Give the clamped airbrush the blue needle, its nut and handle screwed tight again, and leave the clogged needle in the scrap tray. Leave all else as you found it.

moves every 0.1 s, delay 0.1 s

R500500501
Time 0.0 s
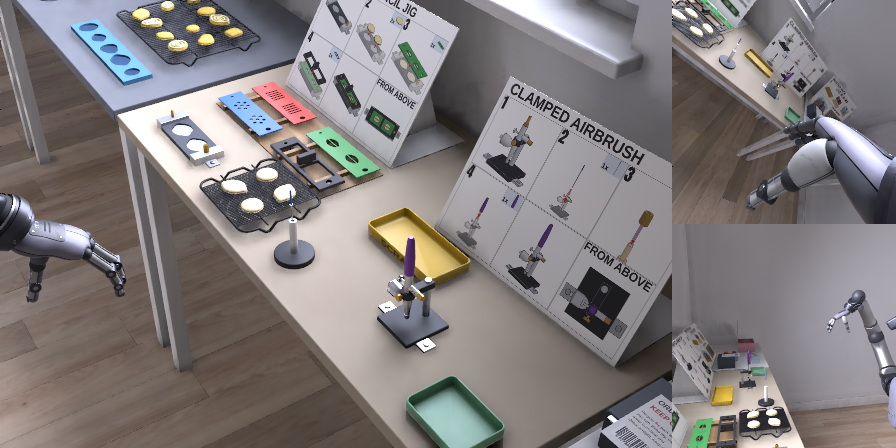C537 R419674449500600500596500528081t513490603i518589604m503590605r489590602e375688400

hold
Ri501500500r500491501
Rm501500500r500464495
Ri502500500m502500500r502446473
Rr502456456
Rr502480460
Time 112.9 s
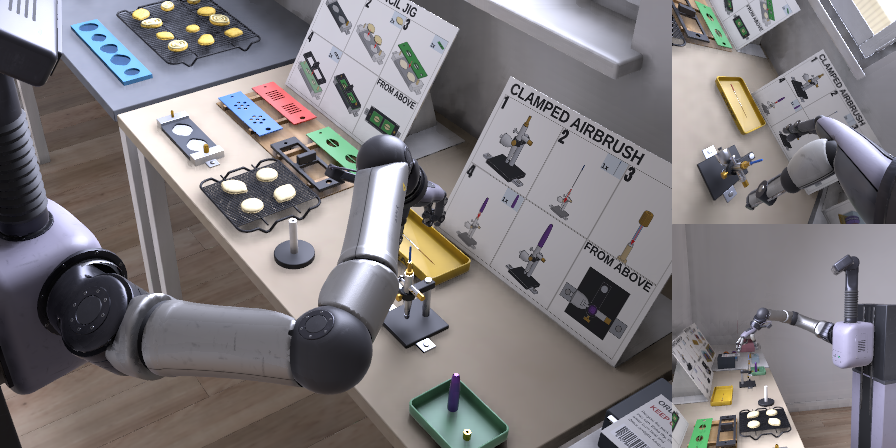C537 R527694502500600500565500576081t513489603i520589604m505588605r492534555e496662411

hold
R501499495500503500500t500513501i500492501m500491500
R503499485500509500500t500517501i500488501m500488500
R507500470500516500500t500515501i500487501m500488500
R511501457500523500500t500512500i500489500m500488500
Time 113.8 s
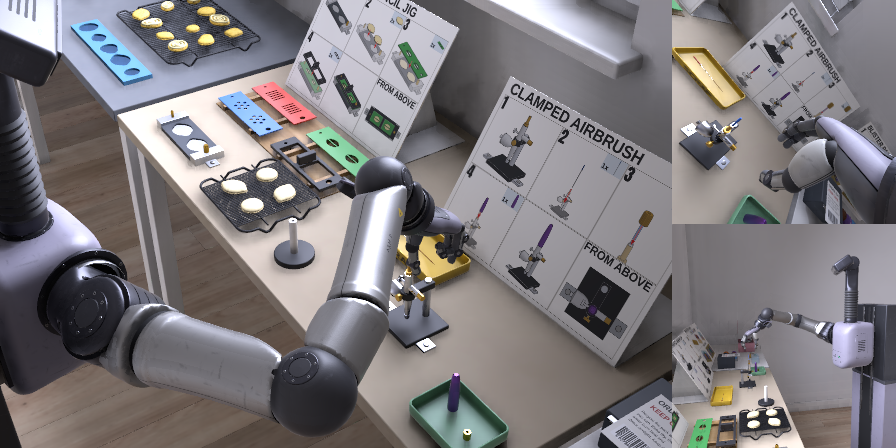C537 R533695480500600501588499547037t513517605i520567606m505566605r492534555e490669397

R516504439499532500500t500502500i500494500m500495500
R516506440499532500500t500499500i500499500m500499500
R515515443499530500500t500504499i500499499m500499499r500500499
R514526450499527500500t500503500i500497500m500497500r500500501
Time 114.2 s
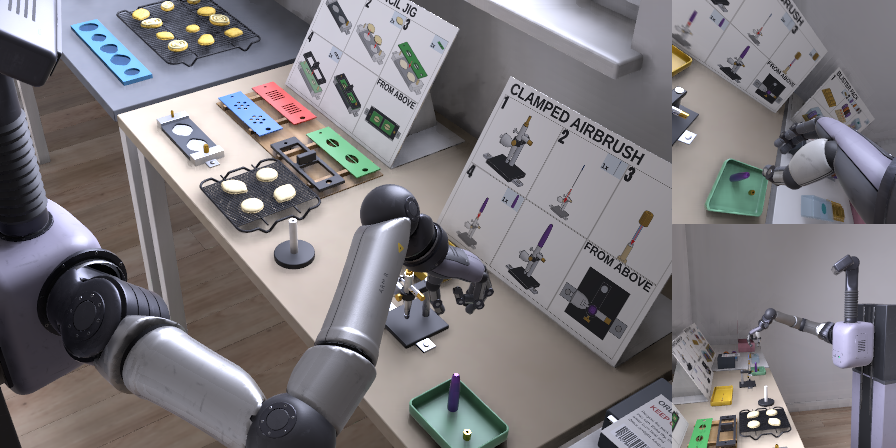C537 R539697459500600501599500511027t513520605i520559606m505559605r492534555e484677390

R511539461499521500500t500503499i500497499m500498499r500500499
R507547475499514500500t500502500i500497500m500498500r500500498
R503546487i500499500r500501500
R501537495500503500500t500502500i500499500m500499500r500500499
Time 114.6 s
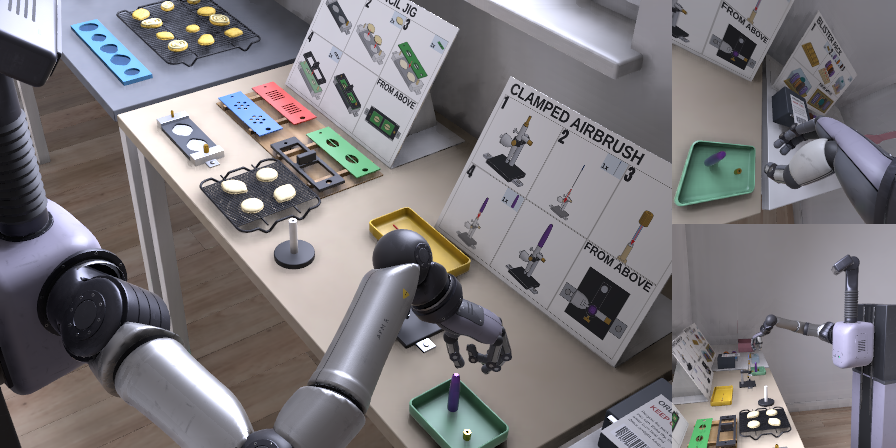C537 R543710447500600500599500487020t513523604i520555605m505556605r492534554e480683386

R499524498t500499500i500501500m500500501r500500502
R499512500
hold
hold
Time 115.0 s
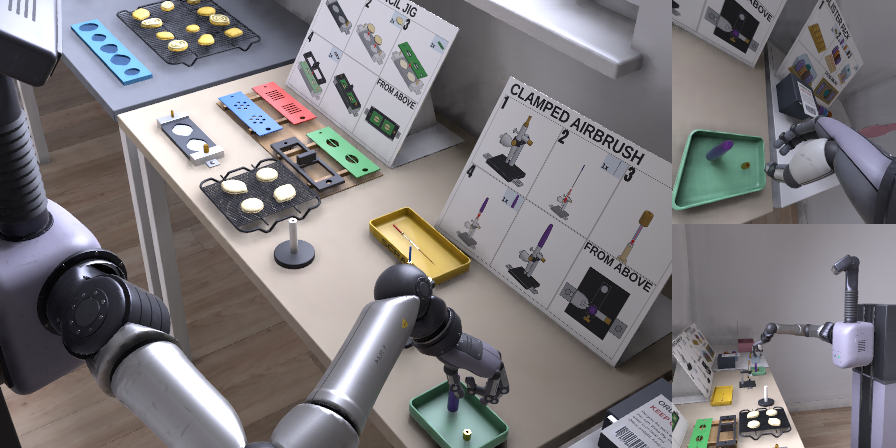C537 R543719446500600500599500486020t513523604i520556605m505556606r492534555e479684385

Rm500500499
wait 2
R499512501
R499525501t500502500i500498500m500498500
R499538501t500503500i500499500m500499500r500500499
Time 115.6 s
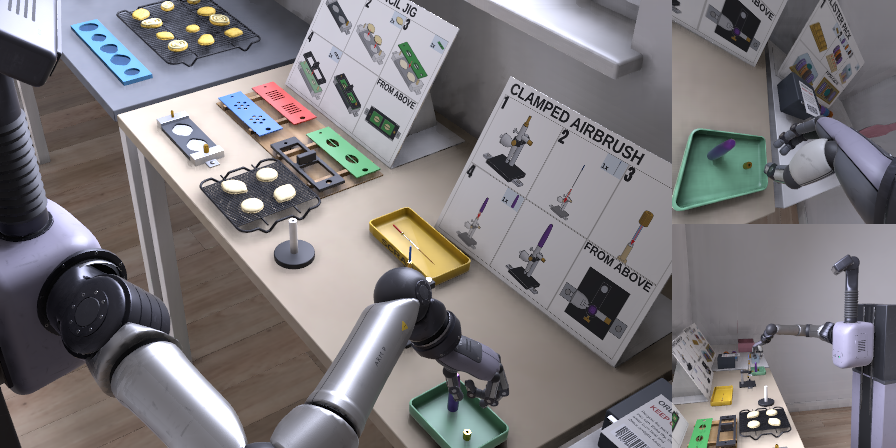C537 R543722446500600500599500486020t513523604i520556605m505556605r492534556e479684385

R499543501t500501500i500498500m500498500r500500499
R499539501t500502500
R500531500t500499500i500501500m500501500r500500501
R500518500t500503500i500499500m500499500r500499500
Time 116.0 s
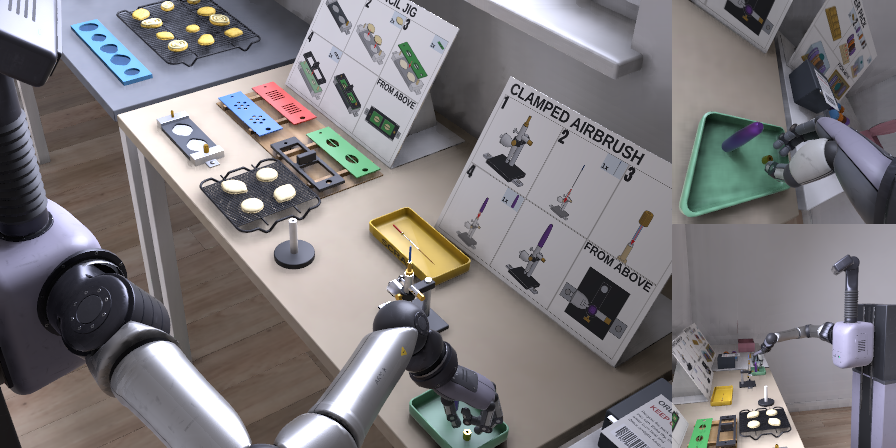C537 R543736446500600500599500486017t513525604i520554605m505554605r492534555e479685385

Rt500499500i500501500m500501500r500500501
R499502501t500503500i500498500m500498500r500500499
Ri500497500m500497500r500501500
Rt500503500i500496500m500496500
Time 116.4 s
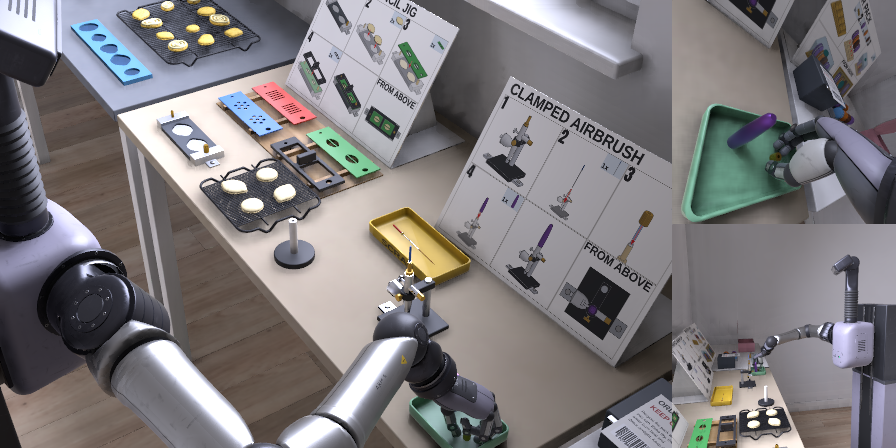C537 R543738446500600500599500486014t513527604i520553605m505553605r492534555e479685385

Rt500503500i500496500m500496500
Rt500503500i500495500m500496500
Rt500503500i500495500m500496500r500499500
Rt500503500i500495500m500496500
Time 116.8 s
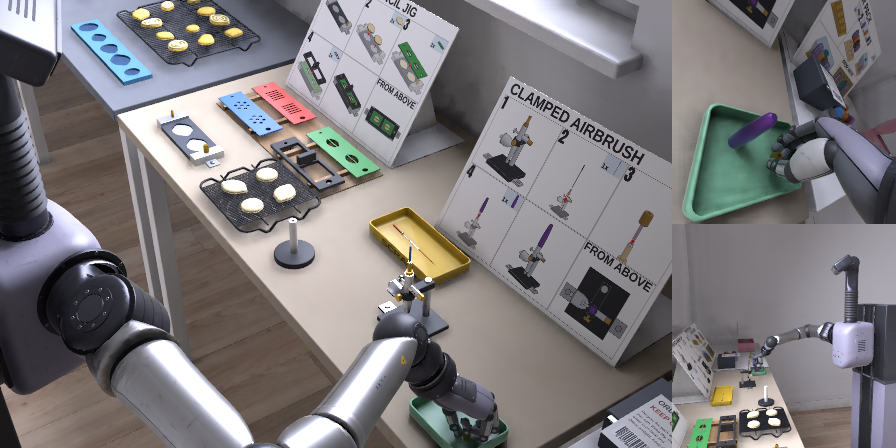C537 R543738446500600500599500486006t513530604i520548605m505549605r492534555e479685385

Rt500499500i500495500m500501500
Rt500501500i500499500m500499500
Rt500506498i500498499m500498499r500500499
Rt500507498m500497499r500500497
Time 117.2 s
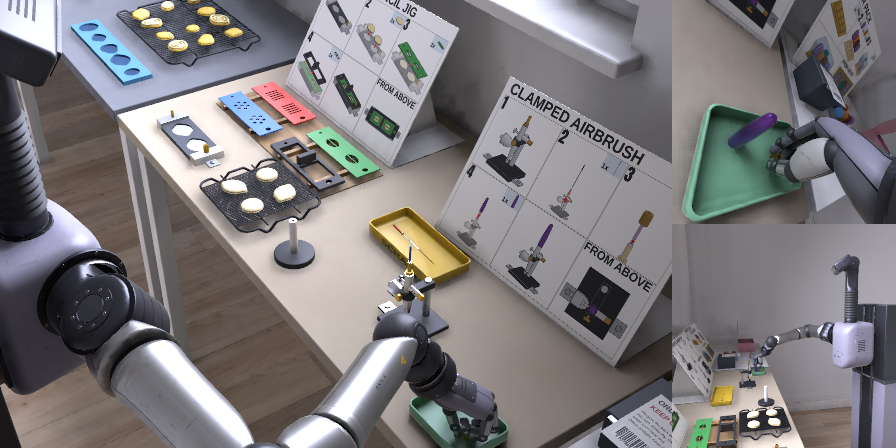C537 R543738446500600500599500486005t513530604i520546606m505548605r492533555e479685385

Rt500505498
Rt501505499i499498499
Rr500500498
R499495500500498500500i499497499m500497499r500500498
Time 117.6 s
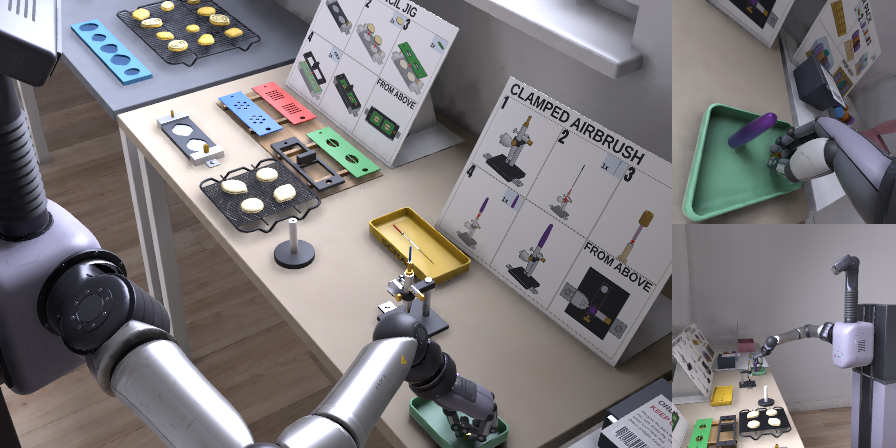C537 R543738446500600500599500486004t513531604i520546605m505548605r492533552e479685385

R499489500500496500500
R500481500500491500500t500505498r500501498
R500475501500486499500
R500470501500481499500
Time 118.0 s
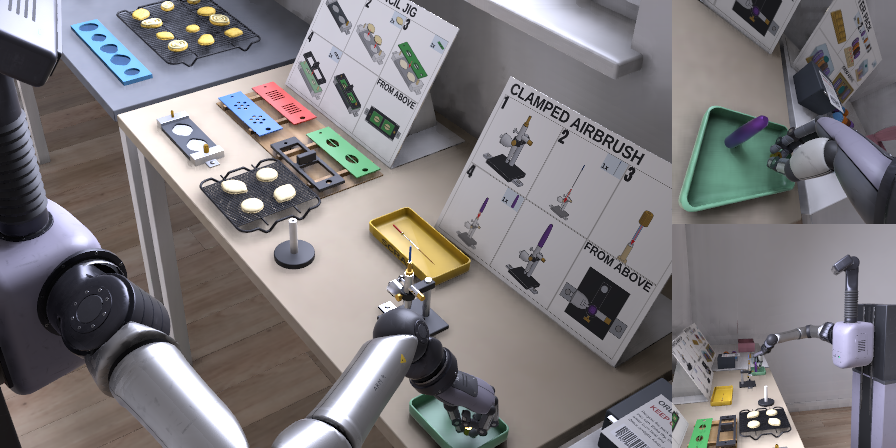C537 R543733446500600500600500495003t513531604i520546605m506547605r492534550e477686383

R499467501500478500500
R499465500500477500500
R500464501500477500500
R500464501500477500500
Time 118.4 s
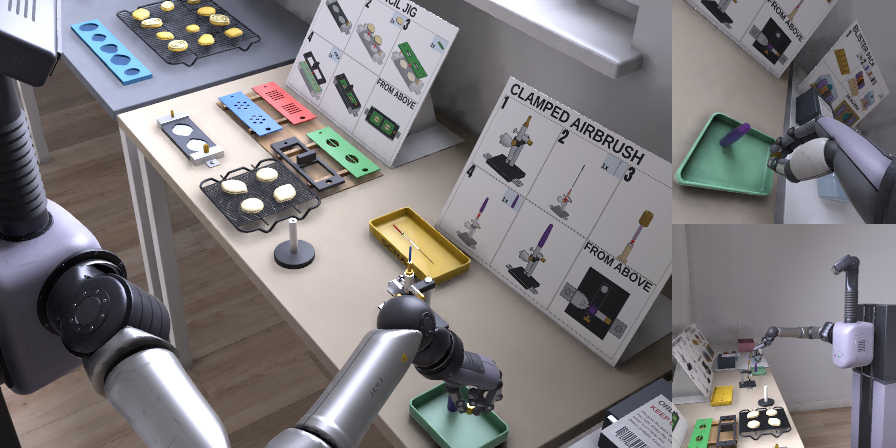C537 R543722446500600500598500521003t513531604i520546605m506547605r492534549e474688381

R500464501500476500500
R499464501500476500500
R499464502500476500500
R498464505500477500500
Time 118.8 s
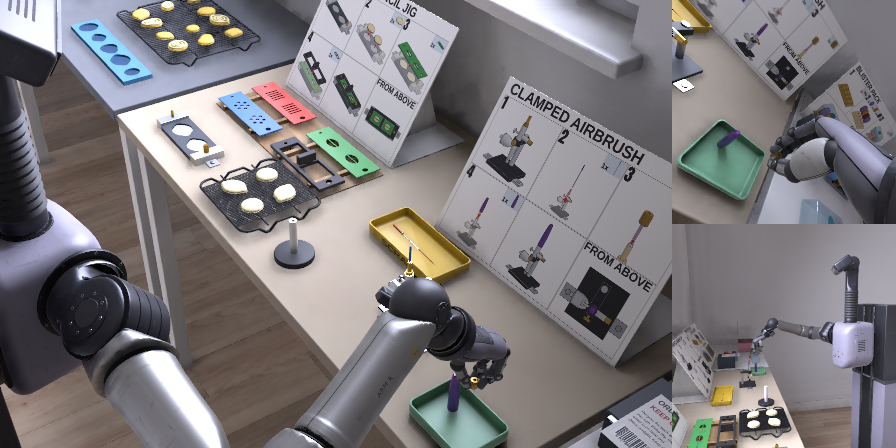C537 R543709446500600500588500548003t513531604i520546605m506547605r492534549e474688381

R496464510500477499500
R493464520499477499500
R490467532500478500500
R486475546500483500500
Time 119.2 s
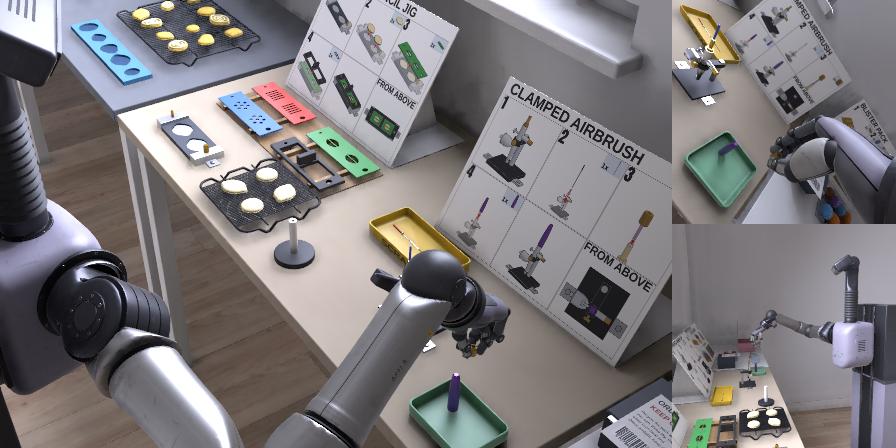C537 R541697452500600500572500570003t513531604i520546605m506547605r492534549e479683384

R482484556500489500500
R480493562
R479498565
R479500566
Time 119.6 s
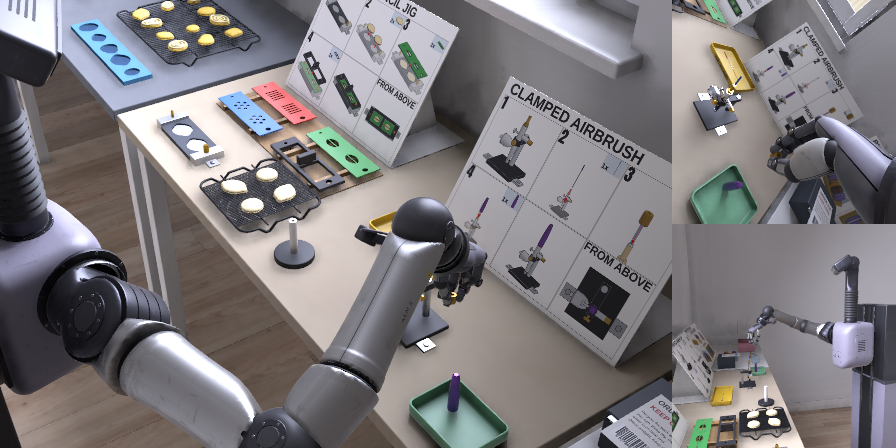C537 R535694472500600500565500576003t513531604i520546605m506547605r492534549e486674392

R478501566
R479501563t501506499m499496498r500501499e521476538
R480501558t501507498i499496499e518478538
R485504545r500501498
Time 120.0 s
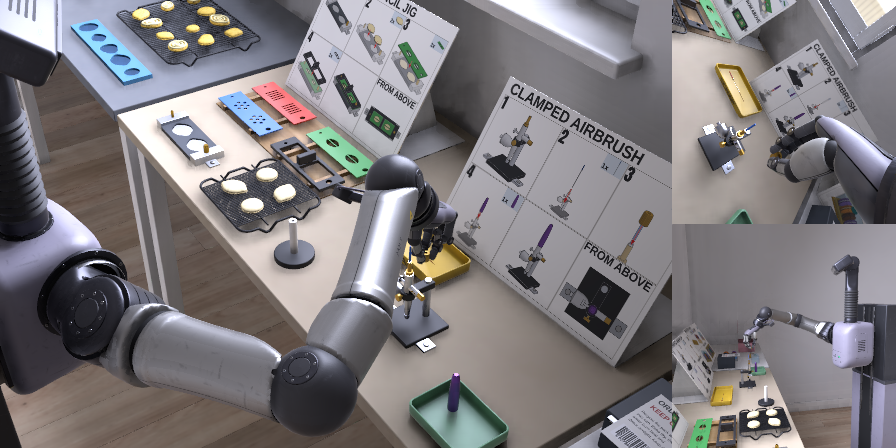C537 R528694493500600499565500576003t513531604i520546605m505547605r492535549e494665404

R489507531t501508497i499495498m500496498
R494507516
Rt500505499i499497499m500497499
Rr500500501
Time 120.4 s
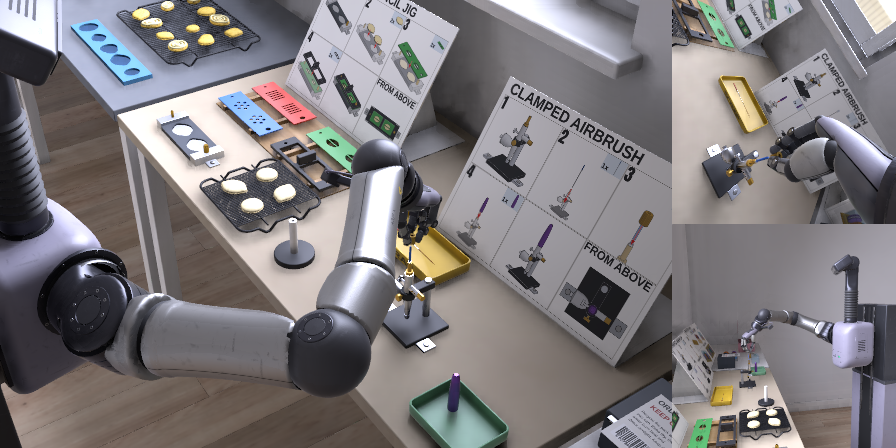C537 R525696501500600500565500576002t513531604i520545605m505547605r492536547e496662410

hold
hold
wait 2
R499500500501500500500
R499501500502500500500
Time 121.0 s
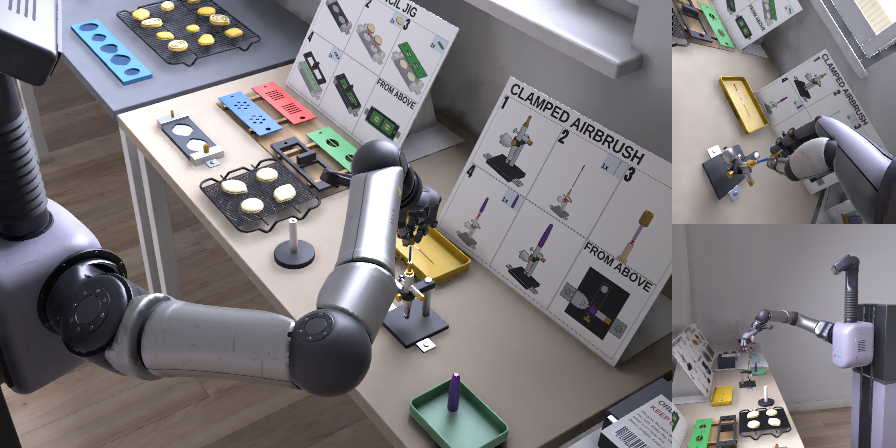C537 R525696501500600500565500576003t513531605i520546606m505547605r492536548e496662410

R499501500502500500500
R499502501502500500500
R499503501502500500500
R499505500
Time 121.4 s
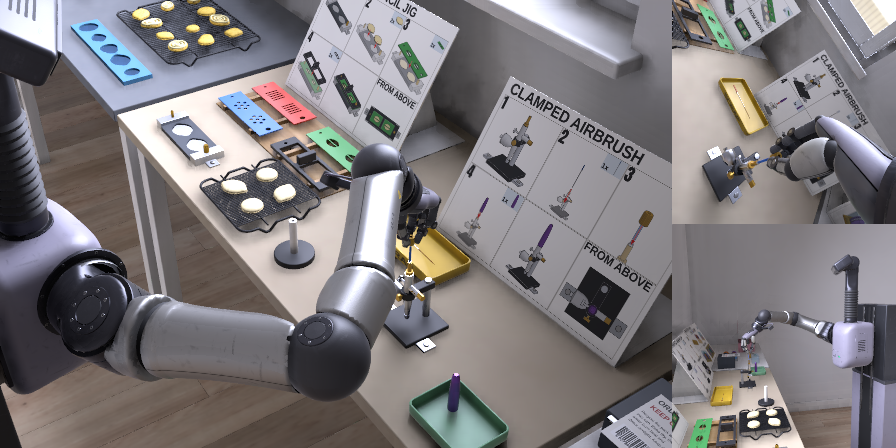C537 R525697502500600503564498576003t513531605i520546606m505547605r492536548e495663409

R499506500
R499506500
R499506501
R499506501
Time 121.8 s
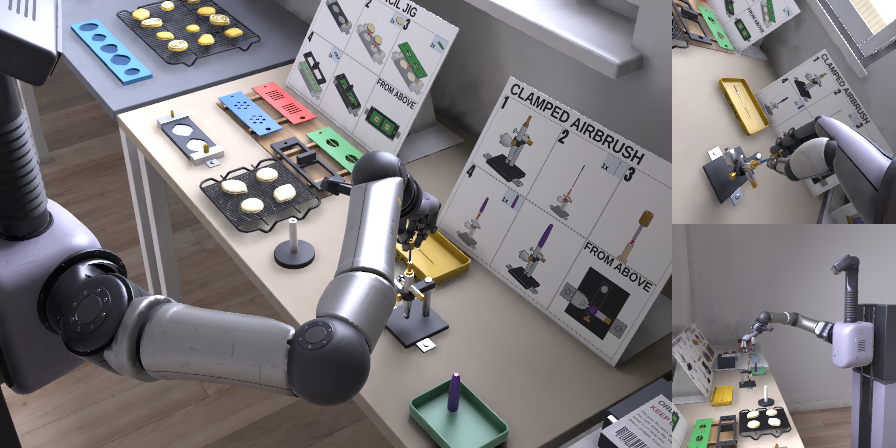C537 R525699501500600504564497576003t513531605i520546606m505547605r492536548e495664408

R499506501
R499506500
R499505500
R499506500
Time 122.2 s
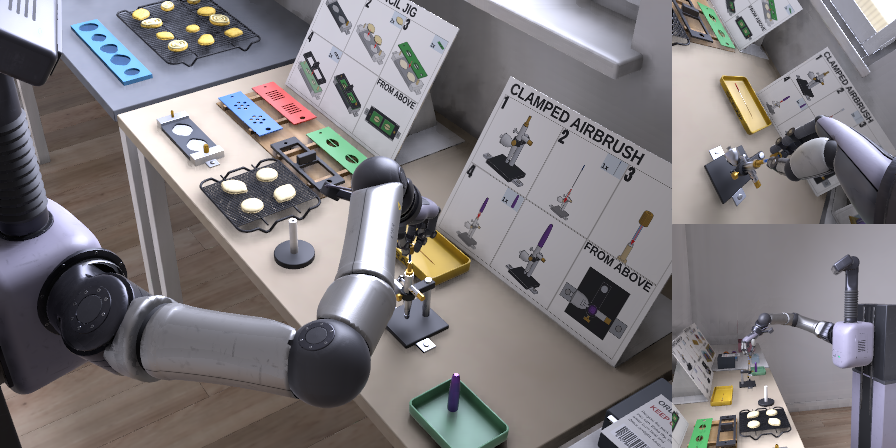C537 R525701501500600504564497576003t513531605i520546606m505547605r492536548e495665408

R499506501
R499506501
R499506501
R499506500
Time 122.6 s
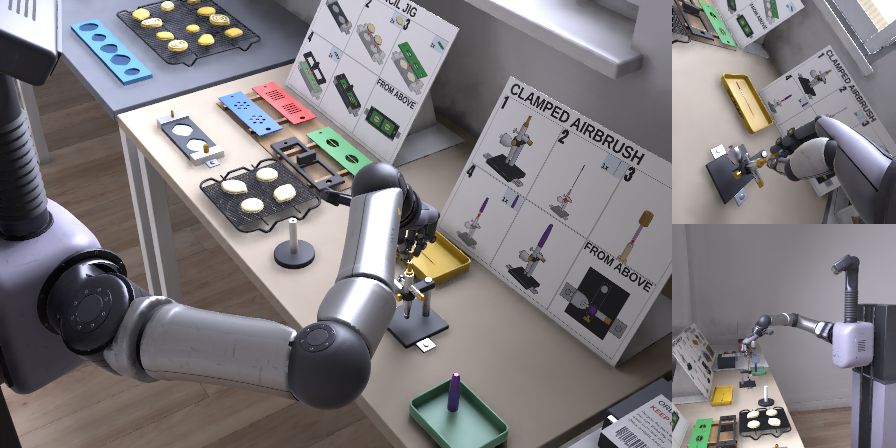C537 R525704502500600504564497576003t513531605i520546606m505547605r492536548e496665408

R500506500
R500506500
R499506501t499506498m500498499r500500501
R499505501
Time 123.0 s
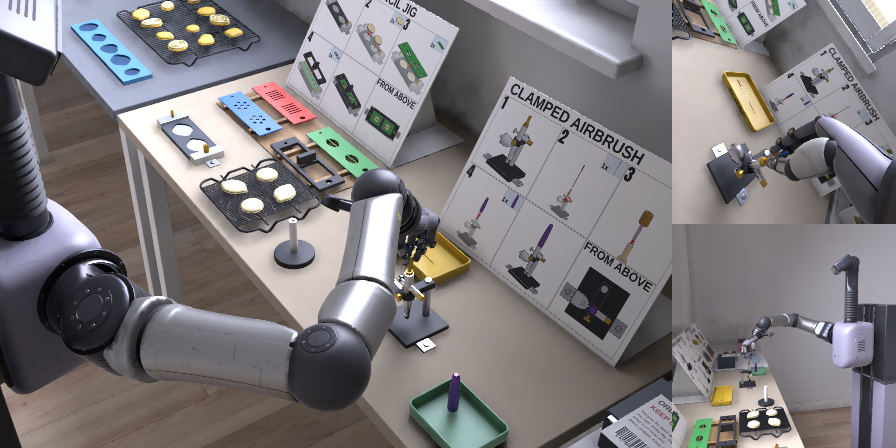C537 R525706501500600504564497576003t513531605i520546606m505547605r492536548e496666408

hold
hold
hold
R499499500500516500500
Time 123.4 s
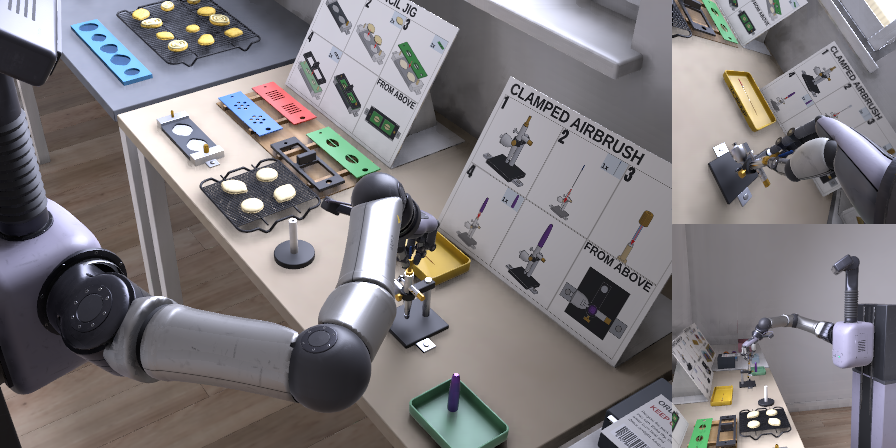C537 R525707502500600504564497576003t512531604i520546606m505547605r492536549e496666408

R499500501499533500500
R499500501499550500500e508486527
R499499501499560500500
R500499501500565500500t501506498i499496498m500496498r500500499
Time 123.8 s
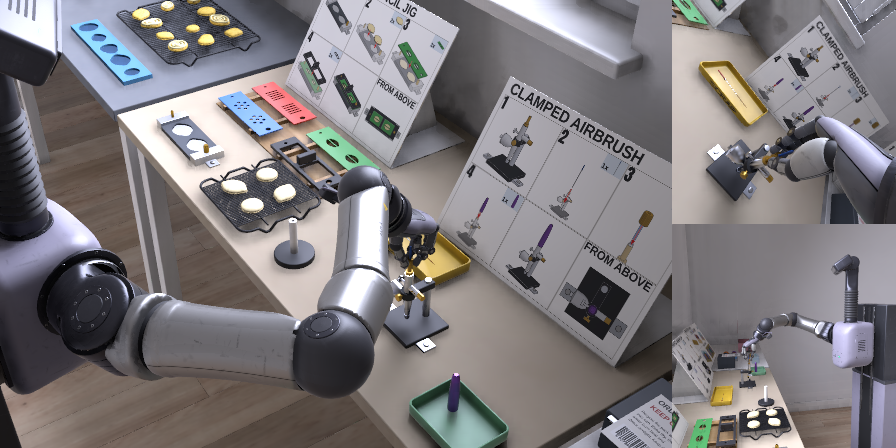C537 R525707502500600502589499545003t512531604i520546606m505548605r492536549e498662416

R500499501500568500500t501507498i499495498e507481558
R500499501499568500500r500500498
R499500501499568500500t501508497e497479563
R499500501499568500500e488471563
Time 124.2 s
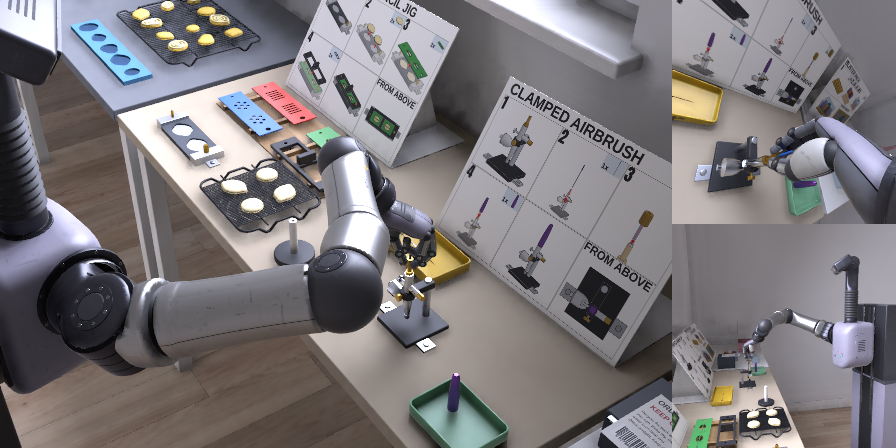C537 R526707502500600501595500468003t512531604i520545605m505547605r492536548e499655436

R499499500499568500500e481468562
R499498500499568500500e477473559
R500498500500567500500t501506499i499497499m500498500e476482555
R499498500500562499500t500502500i500499500m500499500e478491548
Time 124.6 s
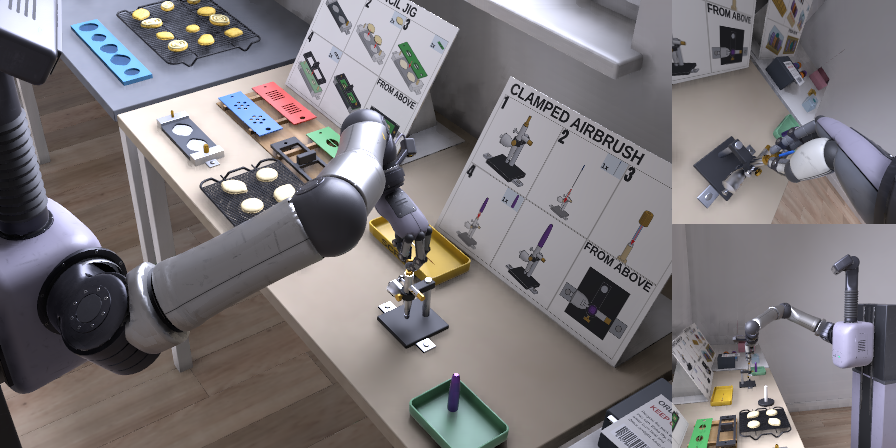C537 R526707502500600499542500409002t513531604i520545605m505547605r492536547e492645456

R499498500501550499500t500499500i500501500m500501500e481495539
R499498501501518500500t500499500i500503500m500503500e480487525
R499498501501484500500t500498500i500504500m500504500
R498498501500457500500t500497500i500505500m500504500
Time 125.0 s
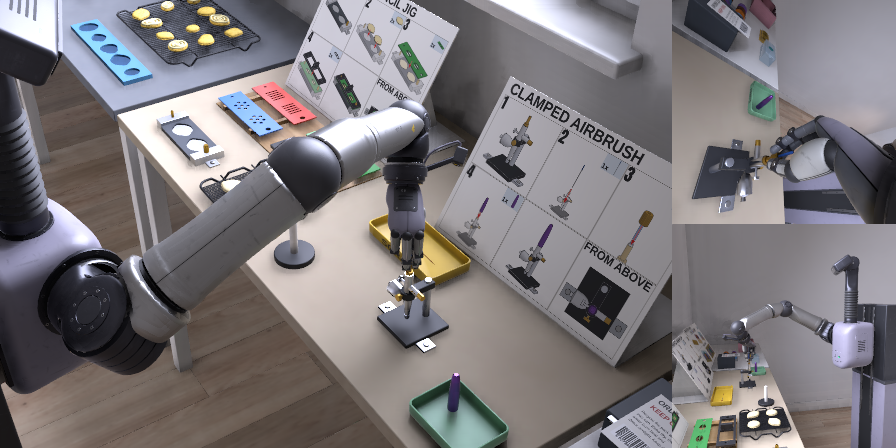C537 R526707502500600500497500400006t512529605i520547605m505549605r492536547e486641466

R498499500500443500500i500503500m500503500
R498499500500437500500i500504500r500500501
R498499500500435500500r500499504e494475459
R497499500500434500500t500499500m500501500
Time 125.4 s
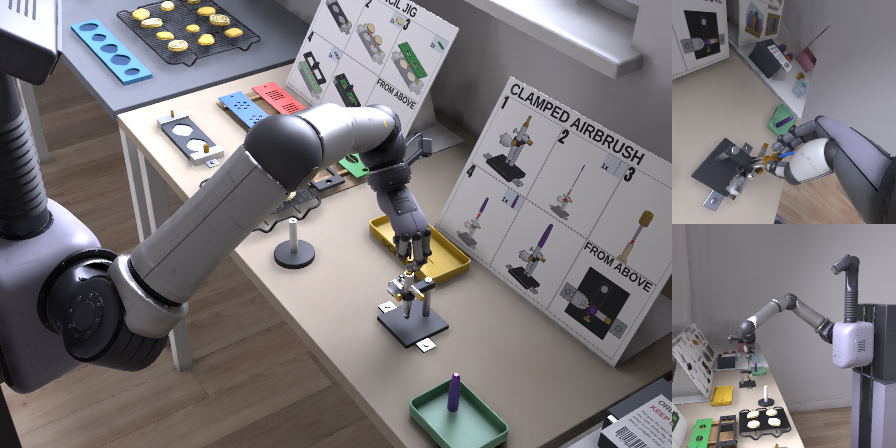C537 R526707502500600500558500419013t512526605i520552605m505552605r492536548e482631457

R497499500500434500500r500499505e504490445
R497499500500435500500r500499504e509500439
R497499500500435500500r500499504
R498499500500435500500e512517436
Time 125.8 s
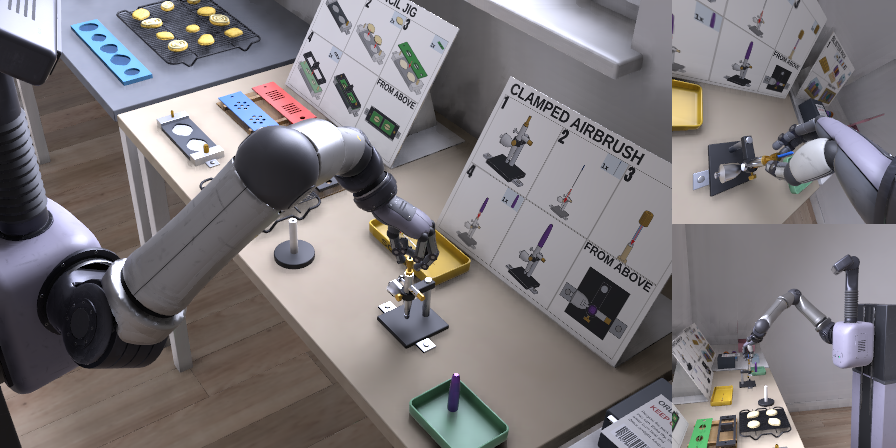C537 R526707502499600500599500483015t512526605i520553605m505553605r492534553e484630437

R498499500500435500500
R498499500501438499500
R499499500501440499500e512536453
R499499501501443499500e515544461
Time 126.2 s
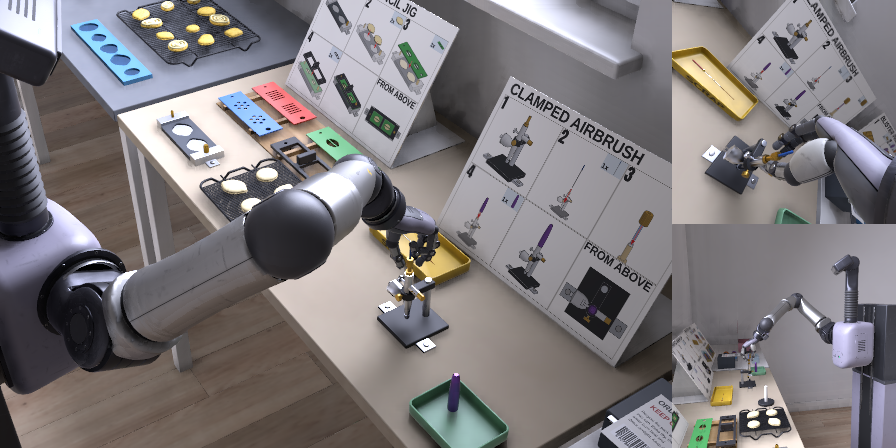C537 R525707502499600500583501556015t512526605i520553605m505553605r492534555e488639418

R500499500500444499500
R501500499500445500500
R501499499500443500500
R500499500501441500500
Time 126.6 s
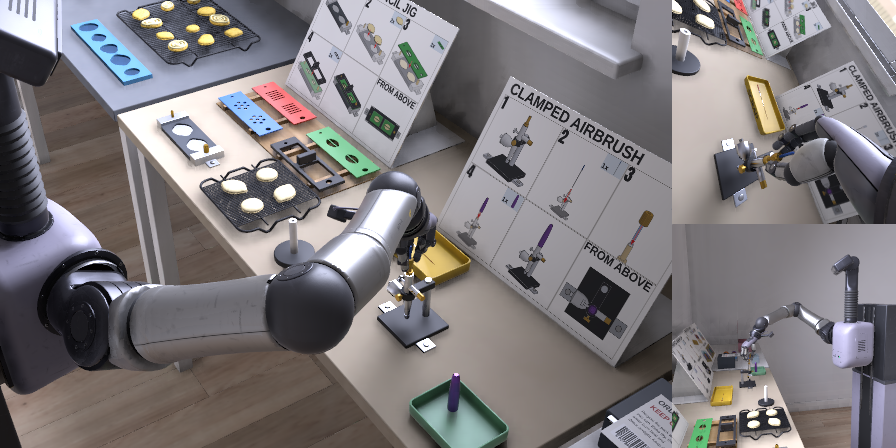C537 R525707501499600499531501595015t512526605i520553605m505553605r492534555e493653412

R500499500501438500500
R500499501501435500500
R499499502502434500500
R498499502502437500500t500505500i500495500m500495500e514510551
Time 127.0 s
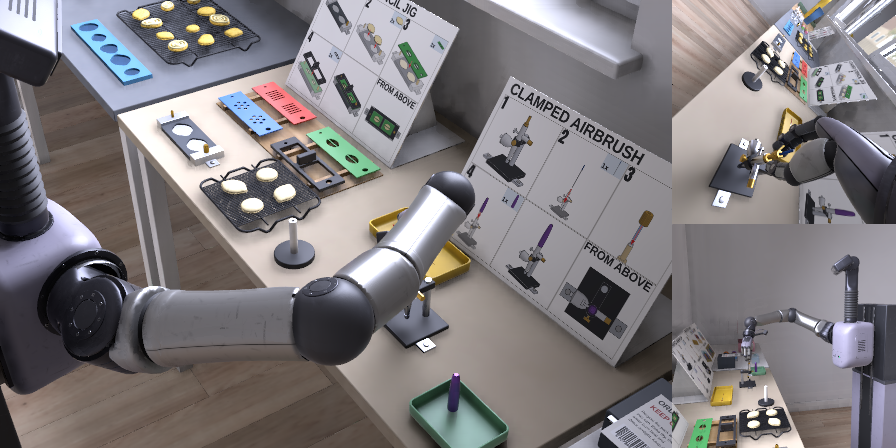C537 R526707501500600498459502591015t512526605i520553605m505553605r492534555e498658422

R498499502502449500500
R498499501501464500500t500505500i500495500m500495500
R498499500500480500500t500505500i500494500m500495500
R499499500t501500500i500495500m500495500
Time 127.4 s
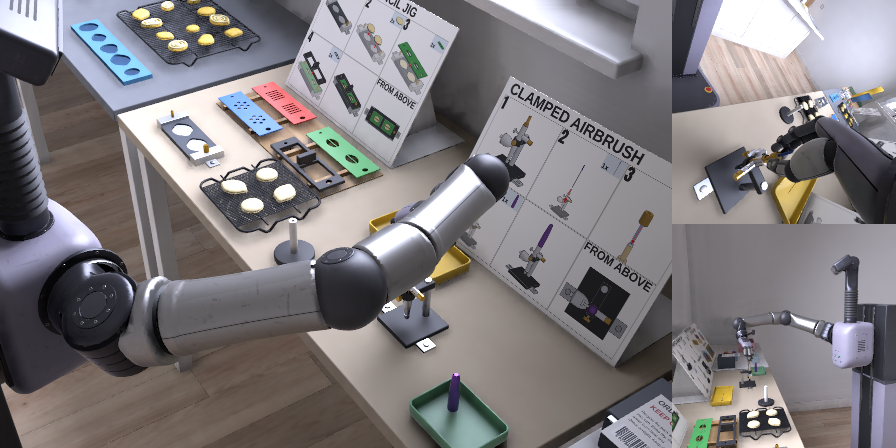C537 R526707502500600501417500555006t512530605i520548606m505548605r492534555e501660434

R499499500i500495500m501500500
Rt501506498i499498499m500499499
Rt501512496i499497498m500497498r500500498
hold
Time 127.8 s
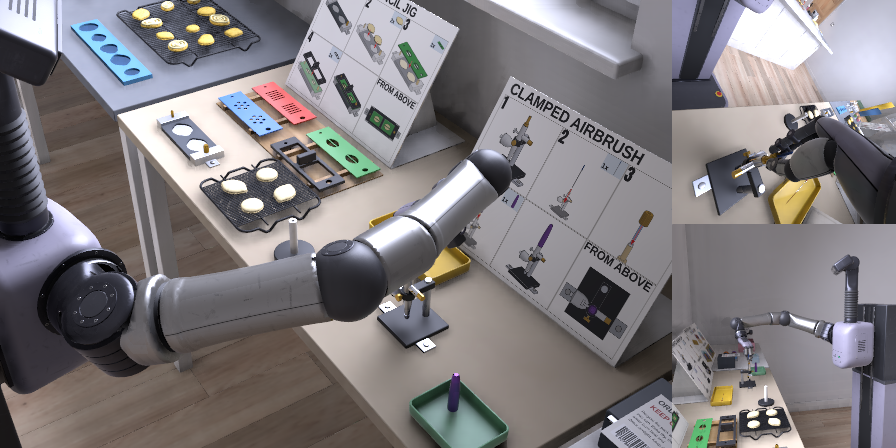C537 R526707502500600500414500551004t513530605i520546606m505547605r492534555e501660435

Rt500507498m500497498r500500497
R498499500500504500500
R498499500500518500500r500500498
R498499500500535500500r500500498
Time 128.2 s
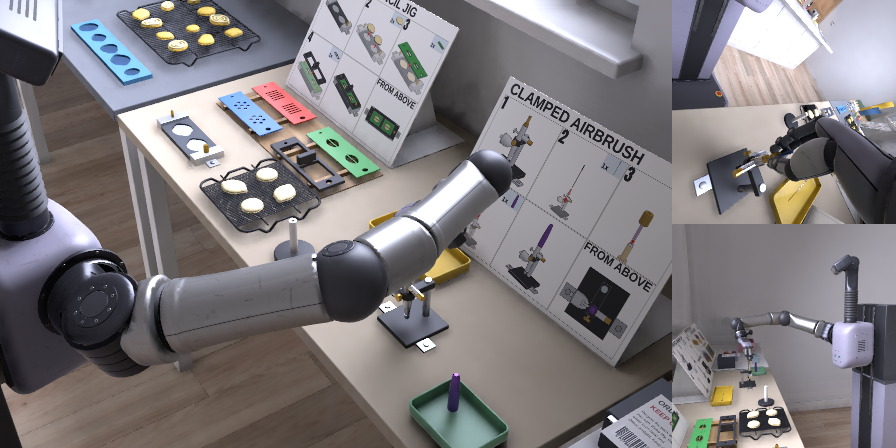C537 R526707501500600500416500554003t513531604i520546606m505547605r492534552e501660433

R499499500500551500500t500507498r500500498
R498499500500561500500r500501498
R498499500501566500500t501508498m499496499e485494451
R498499501501566500500i499495498m499495498r500501498
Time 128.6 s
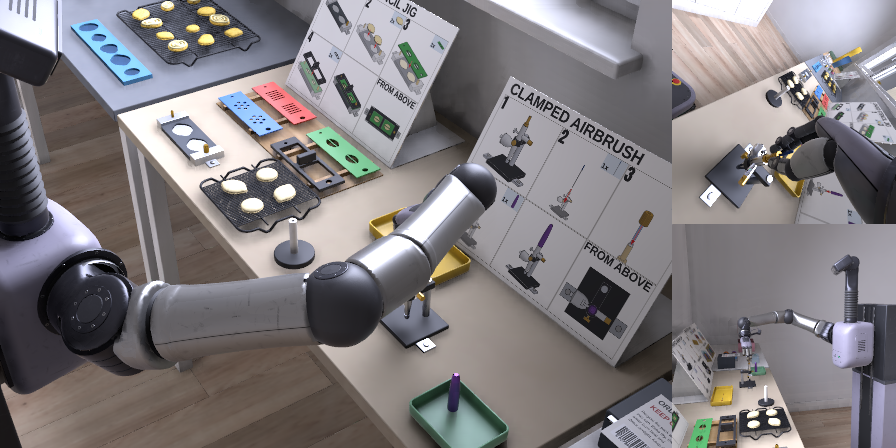C537 R526707501501600498461502592003t512532604i520546606m505548605r492534550e497657418

R497498502502563500500e480471478
R497499503502559500500r500501498e472443502
R497499502501557500500t502508497e461420529
R499498501501557500500t502510497i499498500
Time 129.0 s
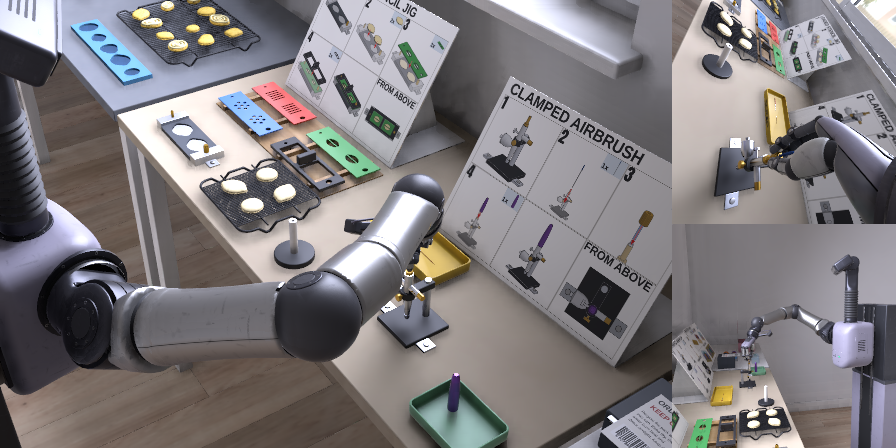C537 R525708502500600499533501594002t511531605i520544605m505546605r492535548e489641416

R499498500501557500500
R500498500501559499500
R500498500500562499500e439461593
R501498501500565499500t502508497i499496498r500501499
